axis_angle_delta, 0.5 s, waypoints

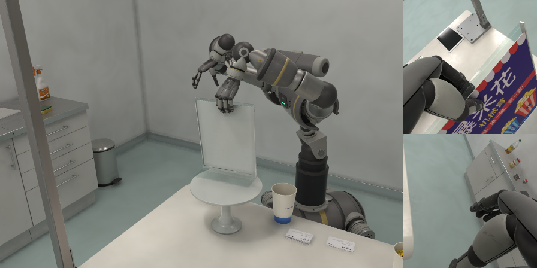R 576 13 473, 0 0 -100, 100 0 0, 81, tips 13 -10 103, 18 89 104, 3 90 105, -11 90 102, -24 88 86. L 596 389 489, -9 -28 -96, -78 -58 24, 0, tips 15 -33 104, 17 -46 106, 5 -43 105, -10 -39 102, -23 -39 91. Camera 919 1627 930, -18 -91 -38, -98 20 -4

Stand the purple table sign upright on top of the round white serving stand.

right position: 0.0 0.0 0.0
left position: 1.3 2.1 -2.4; rotation: -0.84 0.54 0.04 0.2; thumb: -0.6 -3.4 -2.2; index: -0.2 2.4 -1.4; middle: -0.1 1.0 -0.6; ring: 0.0 0.3 -0.2; little: 0.0 0.0 0.0
